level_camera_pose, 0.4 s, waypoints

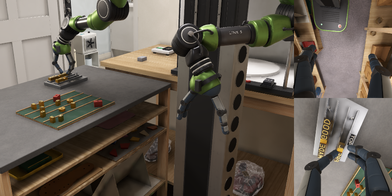R -415 456 1578, 6 100 -2, 98 -6 -18, 22, tips 0 -20 145, 12 19 146, -12 19 147. L 162 394 846, 0 100 0, 73 0 -68, 126, tips 0 75 145, 12 -74 147, -12 -74 147. Base. Camera 533, 0 36 93, 100 0 0
R396614644506600498598494482022t500500500i500500500m500500500 L540599462500600500573500432126t500500500i500500500m500500500 B500500500

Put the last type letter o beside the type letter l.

R396613619506600501597494524023t500501500i500499500
